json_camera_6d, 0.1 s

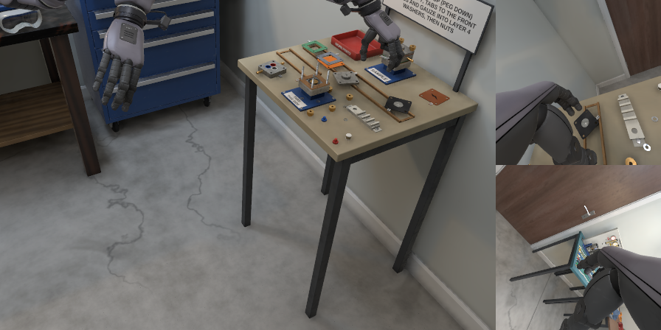R -269 -152 968, -46 80 38, 34 56 -76, 96, tips 15 -12 123, 26 105 124, 5 106 125, -16 106 122, -40 102 103. L 370 -296 1343, -2 75 66, -79 -42 45, 68, tips 15 -5 124, 24 -88 125, 5 -89 125, -11 -40 66, -27 -38 59. Base. Camera 797, 3 -75 -66
{"right": {"position": [-0.269, -0.152, 0.968], "rotation": [0.823, 0.219, 0.524, 0.336, 0.556, -0.760], "gripper": 0.096, "thumb": [0.015, -0.012, 0.123], "index": [0.026, 0.105, 0.124], "middle": [0.005, 0.106, 0.125], "ring": [-0.016, 0.106, 0.122], "little": [-0.040, 0.102, 0.103]}, "left": {"position": [0.370, -0.296, 1.343], "rotation": [-0.615, 0.509, -0.602, -0.788, -0.418, 0.451], "gripper": 0.068, "thumb": [0.015, -0.005, 0.124], "index": [0.024, -0.088, 0.125], "middle": [0.005, -0.089, 0.125], "ring": [-0.011, -0.040, 0.066], "little": [-0.027, -0.038, 0.059]}, "base": [0.000, 0.000, 0.000]}

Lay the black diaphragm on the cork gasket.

{"right": {"position": [-0.269, -0.152, 0.968], "rotation": [0.823, 0.219, 0.524, 0.335, 0.557, -0.760], "gripper": 0.096, "thumb": [0.015, -0.012, 0.123], "index": [0.026, 0.105, 0.124], "middle": [0.005, 0.106, 0.125], "ring": [-0.016, 0.106, 0.122], "little": [-0.040, 0.102, 0.103]}, "left": {"position": [0.422, -0.288, 1.336], "rotation": [-0.507, 0.558, -0.657, -0.862, -0.339, 0.377], "gripper": 0.069, "thumb": [0.015, -0.006, 0.124], "index": [0.024, -0.089, 0.125], "middle": [0.005, -0.089, 0.125], "ring": [-0.011, -0.040, 0.066], "little": [-0.027, -0.037, 0.059]}, "base": [0.000, 0.000, 0.000]}
